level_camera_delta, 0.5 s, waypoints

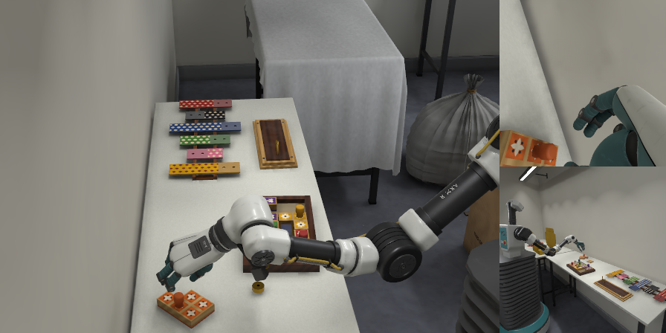R -146 928 1083, -30 87 40, -87 -8 -48, 36, tips 15 21 124, 24 72 125, 6 72 126, -10 41 66, -22 39 59. Base. Camera 1034, 0 52 86, 100 1 0

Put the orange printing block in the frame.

R490546515500500500501t500499500i500500500m500501500r500500499l500500500 B500500500
